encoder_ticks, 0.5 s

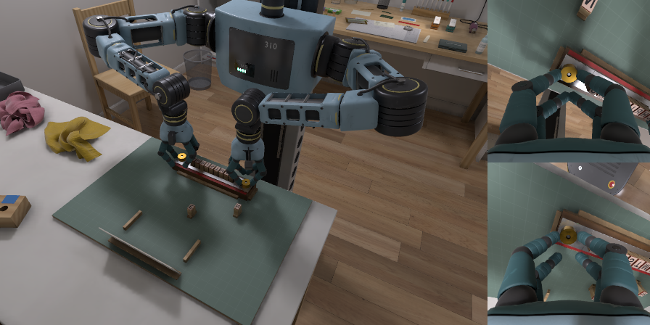R joints 93 42 -100 122 87 -82 -32, 377 -109 52, 0 0 -100, -37 93 0, 22, tips 19 -19 131, 19 19 131, -19 18 131, -19 -19 131. L joints 100 37 -107 126 -90 76 25, 346 87 51, 0 0 -100, 46 -89 0, 17, tips 18 17 130, 19 -16 131, -19 -4 126, -19 6 126. Torso joints 622. Base. Camera 915 352 659, -67 -32 -66, -46 89 4
3103,2530,913,3433,3042,1112,1682,22,19,-19,131,19,19,131,-19,18,131,-19,-19,131,3191,2471,825,3483,1025,2915,2334,17,18,17,130,19,-16,131,-19,-4,126,-19,6,126,622,0,0,2048

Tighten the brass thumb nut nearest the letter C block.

3100,2528,914,3433,3040,1113,1618,3,19,-1,123,19,-8,119,-19,-6,121,-19,6,120,3192,2471,826,3483,1025,2916,2334,2,18,4,125,19,5,122,-19,4,123,-19,-2,123,622,0,0,2048
